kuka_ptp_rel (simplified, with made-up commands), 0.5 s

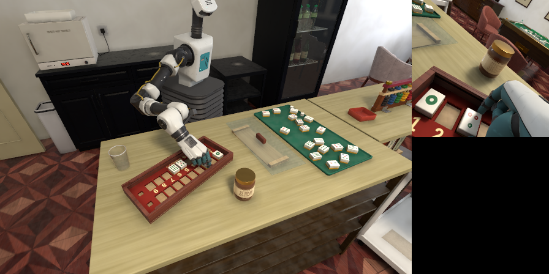R joints 24 65 90 71 -60 7, 546 -535 33, 12 19 -98, 99 -9 10, 24, tips 15 20 125, 14 73 126, 7 45 62, -10 42 56, -22 41 51. Torso joints 203. Base. Camera 951 -983 611, -53 61 -60, 77 64 -3

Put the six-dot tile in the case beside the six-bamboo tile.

PTP_REL {A1 3.55, A2 1.33, A3 2.90, A4 -0.21, A5 -4.42, A6 3.47}
GRIP(27.8)
SET_thumb({thumb_x -0.1, thumb_y -1.8, thumb_z 0.1})
SET_index({index_x -0.1, index_y 2.0, index_z 0.1})
SET_middle({middle_x -0.5, middle_y -1.3, middle_z 10.4})
SET_ring({ring_x 0.5, ring_y -1.5, ring_z 5.7})
SET_little({little_x 0.1, little_y -1.2, little_z 6.1})
